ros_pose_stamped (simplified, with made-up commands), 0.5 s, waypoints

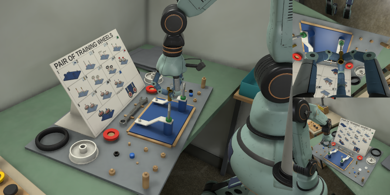R 272 77 185, 0 -1 -100, 31 95 -1, 9, tips 0 -13 132, 11 6 132, -11 6 132. Base. Camera 35 789 644, 35 -77 -53, -91 -42 0
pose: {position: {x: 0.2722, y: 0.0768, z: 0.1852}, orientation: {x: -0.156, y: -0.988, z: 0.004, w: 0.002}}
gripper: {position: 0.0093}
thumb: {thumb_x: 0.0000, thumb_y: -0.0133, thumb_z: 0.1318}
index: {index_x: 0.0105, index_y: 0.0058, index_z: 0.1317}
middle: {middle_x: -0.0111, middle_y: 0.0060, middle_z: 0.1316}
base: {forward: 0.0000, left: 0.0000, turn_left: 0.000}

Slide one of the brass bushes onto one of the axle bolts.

pose: {position: {x: 0.2713, y: 0.0773, z: 0.1364}, orientation: {x: -0.155, y: -0.988, z: 0.005, w: 0.003}}
gripper: {position: 0.0000}
thumb: {thumb_x: 0.0000, thumb_y: -0.0097, thumb_z: 0.1292}
index: {index_x: 0.0038, index_y: 0.0021, index_z: 0.1275}
middle: {middle_x: -0.0053, middle_y: 0.0026, middle_z: 0.1275}
base: {forward: -0.0001, left: 0.0002, turn_left: 0.000}
